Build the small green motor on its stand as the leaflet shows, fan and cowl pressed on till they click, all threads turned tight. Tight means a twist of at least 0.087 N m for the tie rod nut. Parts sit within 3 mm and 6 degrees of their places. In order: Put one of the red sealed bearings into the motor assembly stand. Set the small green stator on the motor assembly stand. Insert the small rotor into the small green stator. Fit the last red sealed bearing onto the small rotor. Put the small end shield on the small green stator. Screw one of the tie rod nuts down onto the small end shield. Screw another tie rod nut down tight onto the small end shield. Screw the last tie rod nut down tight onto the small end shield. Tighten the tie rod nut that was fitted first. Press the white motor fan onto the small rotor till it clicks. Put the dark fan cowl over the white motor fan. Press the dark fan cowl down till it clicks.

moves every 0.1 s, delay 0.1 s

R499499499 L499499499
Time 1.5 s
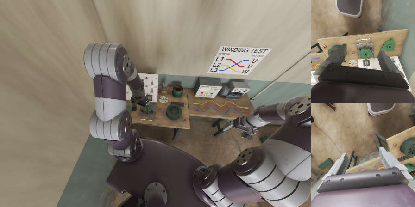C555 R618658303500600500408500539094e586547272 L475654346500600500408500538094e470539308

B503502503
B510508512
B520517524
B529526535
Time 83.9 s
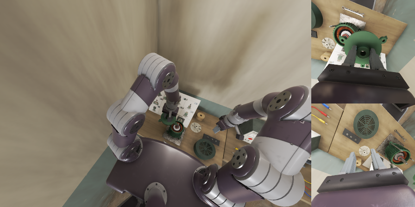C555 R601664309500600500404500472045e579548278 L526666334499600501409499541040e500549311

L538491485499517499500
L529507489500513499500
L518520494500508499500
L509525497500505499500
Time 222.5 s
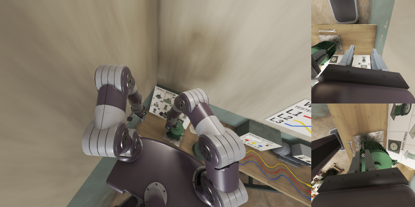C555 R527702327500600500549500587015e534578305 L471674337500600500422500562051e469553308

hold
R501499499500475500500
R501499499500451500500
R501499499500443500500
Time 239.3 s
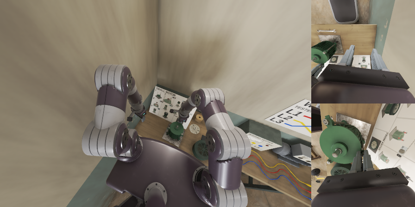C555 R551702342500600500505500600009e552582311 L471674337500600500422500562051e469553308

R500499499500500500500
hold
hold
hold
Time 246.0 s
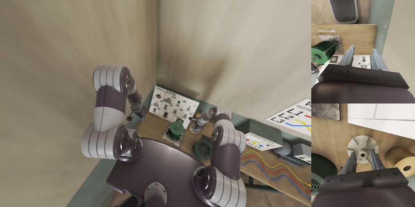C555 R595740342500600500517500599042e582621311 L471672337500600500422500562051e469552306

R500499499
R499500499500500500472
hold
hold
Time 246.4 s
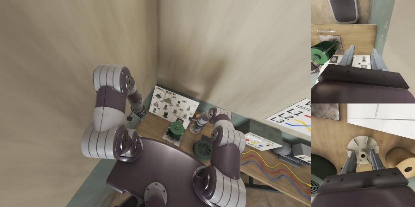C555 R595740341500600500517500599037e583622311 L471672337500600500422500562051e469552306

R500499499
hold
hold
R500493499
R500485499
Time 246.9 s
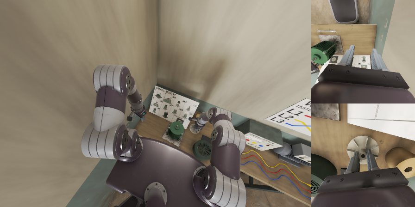C555 R595740341500600500517500599024e582621311 L471672337500600500422500562051e469552306

R500474499
R500462499
R500451499
R500445499
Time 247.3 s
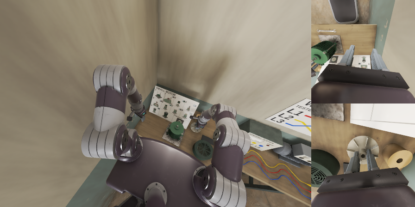C555 R595729341500600500517500599024e583610311 L471672337500600500422500562051e469552306

R498442498
R496442498
R490443497
R481447494
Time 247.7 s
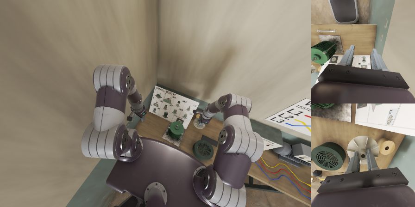C555 R595705341500600501517499599024e581587308 L471672337500600500422500562051e469552306

R469454491
R458463488
R450474486
R446484485
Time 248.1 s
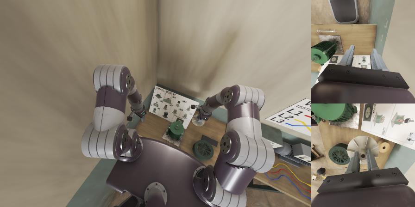C555 R582685338501600500517499599024e571569302 L471672337500600500422500562051e469553306

R444490484
R445493485
R450495486
R457497487
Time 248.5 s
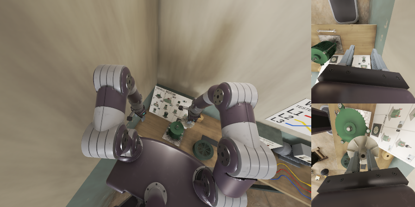C555 R559680332501600500517500599024e556562298 L471672337500600500422500562051e469553306

R468499490
R479502493
R489507496
R496510498
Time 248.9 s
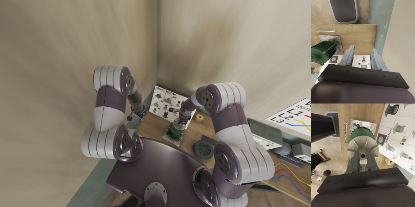C555 R544680328501600500517500599024e548560296 L472672337500600500422500562051e469553307

R499508499
R500505498
R500502498
R500500499
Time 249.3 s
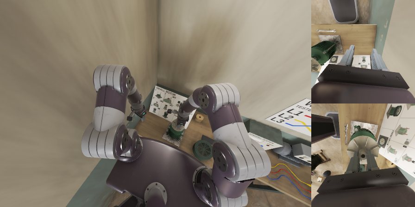C555 R543683328500600500517500599024e547563298 L471672337500600500422500562051e469553306

hold
hold
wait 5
R500500498
R501502498
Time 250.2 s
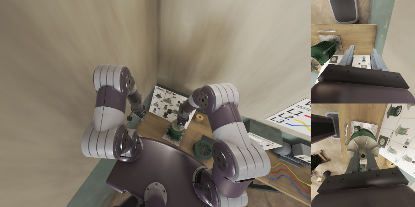C555 R543684328500600500517500599024e547563298 L471672337500600500422500562051e469553307

R501503498
R500504499
R500505499
R500505498
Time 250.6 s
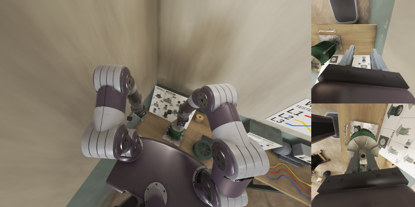C555 R543686328500600500517500599024e547565299 L471672337500600500422500562051e469553307

R501504498
R501504499
R500504499
R500505498
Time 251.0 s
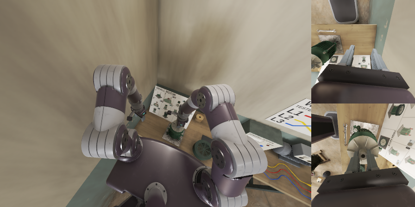C555 R543688328500600500517500599024e547566300 L471672337500600500422500562051e469553307

R500505498
R500504499
R500504499
R501505499
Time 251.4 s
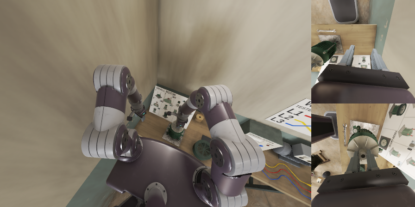C555 R543690328500600500517500599024e546568301 L471672337500600500422500562051e469553306

R501505499
R500504498
R500505498
R500507498
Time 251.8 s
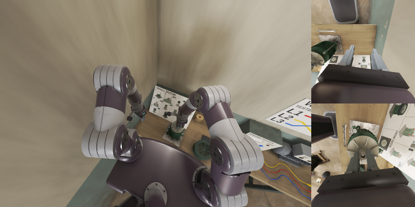C555 R543692328500600500517500599024e546570302 L472672337500600500422500562051e469553307

R500508498
R500509499
R501510499
R501511499
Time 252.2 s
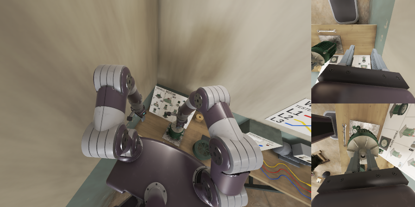C555 R543692329500600500517500599024e546570303 L472672338500600500422500562051e469553307

hold
R501512499
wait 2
R501509499
R501506499
R501503499
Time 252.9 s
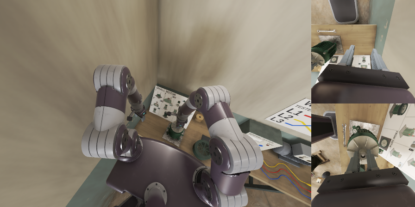C555 R543692329500600500517500599024e547570303 L472672338500600500422500562051e470553307

R500500499500500500514
R500499499
R501499498
hold
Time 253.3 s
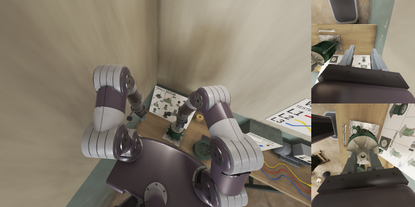C555 R543692328500600500517500599038e546570302 L471672337500600500422500562051e469552306

hold
hold
R500493499
R500485499
R503477497500497500500
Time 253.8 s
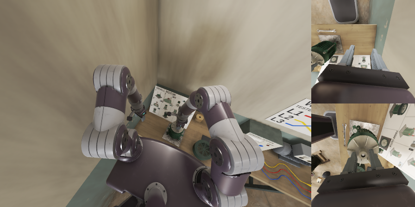C555 R543691328500600500517500599038e546569301 L471672337500600500422500562051e469552306

R506472495500494500522 L501499498500500500510
R509479494500490500500 L506499496500502500500
R514490492500485500500 L513500493500504500500
R520499489500478500500 L524502489500507500500
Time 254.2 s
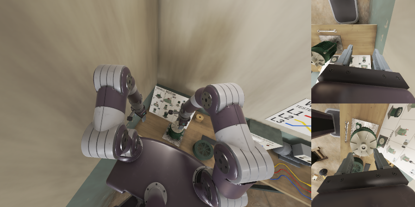C555 R545681327500600500508500600060e548561296 L473672337500600500422500563061e470552306

R526506487500471500500 L536502485500510500500
R534510483500463500500 L547503481500513500500
R541512479500456499500 L553503478500515499500
R543512477500453499500 L556504476500516499500
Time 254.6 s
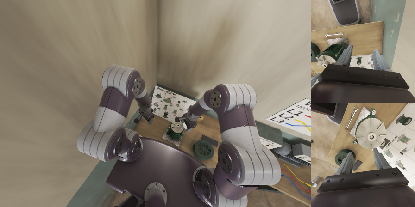C555 R556683321499600500465499594060e556561295 L487674331499600500432499574061e478553304

R543512478500452499500 L556504476500517499500
R543513477500452499500 L556503477500517499500
R543513477500451499500 L556503477499516498500
R543513478500451499500 L556504476499516498500
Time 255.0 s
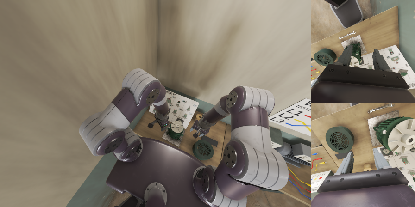C555 R575689312499600500411499546060e570564294 L511675321498600501453498588061e491555301

R543513478500451499500 L556504476499516498500
R543512477500452499500 L556504476499517499500
R542512477501452499500 L555505477499517499500
R542513477501452499500 L554507477499516499500
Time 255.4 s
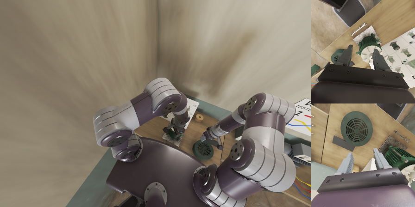C555 R594694302499600500404499474060e586569290 L536677311499600501476499597061e505560296

R542513477500452498500 L554510477499516498500
R539513478500455498500 L552519478499515498500
R535515481500459498500 L547528481500514499500
R529524484500466498500e518527486 L538538485500511499500e540535495
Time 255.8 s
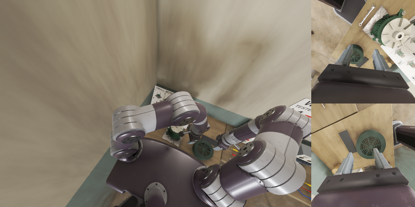C555 R612700293499600501445500417060e599575282 L559683301499600500500500600061e520570291

R522533488500474499500 L529547488499509498500e537541497
R513534493500484499500 L518553492499506498500
R505531497500492499500 L510553495500504498500
R500523499 L504543498
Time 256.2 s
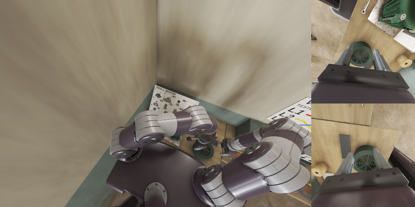C555 R621712288499600501482500402060e606586278 L572701296498600500514500599061e534586290

R498517499 L500534499
R498510499 L499524499
R499505499 L499517500
R499502500 L499511500
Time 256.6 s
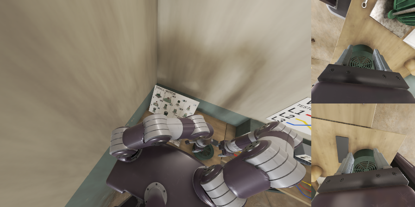C555 R622720287499600501484500401060e608595278 L574717295500600500516500599061e538600289

L499506500
R499499500
L499501500
hold
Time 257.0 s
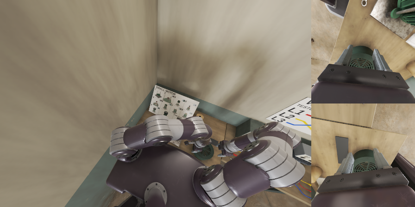C555 R622721287499600501484501401060e608595278 L574721295500600500516500599061e538604289

hold
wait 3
R498499500
R497499501
hold
